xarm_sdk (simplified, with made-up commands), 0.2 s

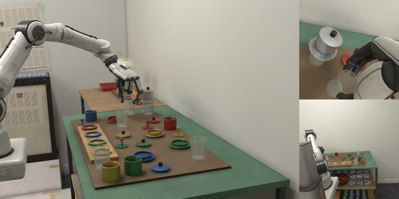R 692 313 893, 0 0 -100, 77 -63 0, 51, tips 22 29 176, 34 101 178, 9 102 178, -14 60 80, -31 59 72. Base. Camera 307 -1441 1270, 26 94 -21, 96 -28 -3
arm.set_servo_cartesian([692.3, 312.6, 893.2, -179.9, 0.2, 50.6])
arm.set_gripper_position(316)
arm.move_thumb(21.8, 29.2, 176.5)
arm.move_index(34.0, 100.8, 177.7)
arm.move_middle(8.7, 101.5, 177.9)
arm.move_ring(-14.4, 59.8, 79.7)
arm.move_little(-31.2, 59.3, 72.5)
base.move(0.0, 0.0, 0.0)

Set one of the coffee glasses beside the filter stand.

arm.set_servo_cartesian([653.4, 287.7, 906.5, -179.8, 0.3, 58.0])
arm.set_gripper_position(223)
arm.move_thumb(21.6, 38.9, 175.2)
arm.move_index(33.2, 96.4, 177.0)
arm.move_middle(8.6, 97.3, 176.3)
arm.move_ring(-14.7, 60.2, 79.2)
arm.move_little(-30.7, 59.3, 72.5)
base.move(0.0, -0.1, 0.0)
